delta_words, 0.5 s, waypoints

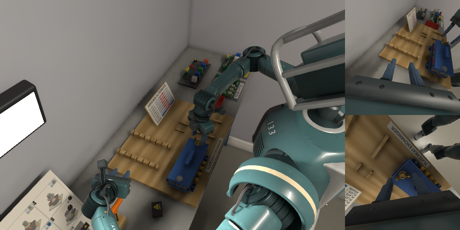R 126 821 687, 0 100 0, 52 0 -86, 52. L -160 781 489, 14 56 82, 98 0 -18, 34. Base. Camera 946, 2 71 71, 100 -2 0

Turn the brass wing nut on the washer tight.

R down 14 ccw 4 tipleft 1 L up 1 tipaway 0 B500500500
